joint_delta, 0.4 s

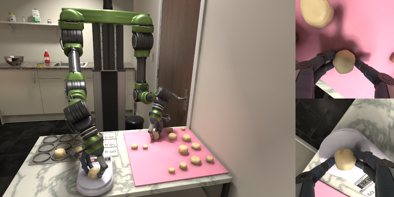R joints -8 42 56 25 -67 140, 751 -85 66, 0 0 -100, -71 -70 0, 40, tips 0 -28 145, 12 28 147, -12 28 147. L joints 11 -5 119 32 -89 130, 458 234 31, 0 0 -100, 70 -71 0, 39, tips 0 28 145, 12 -28 147, -12 -28 146. Torso joints 638. Base. Camera 1361 -34 563, -92 22 -32, 22 97 4

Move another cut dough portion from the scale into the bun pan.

R506410687489410537497t500502500i500499500m500499500 L427578509465461603497t500498500i500501500m500501500 B500500500
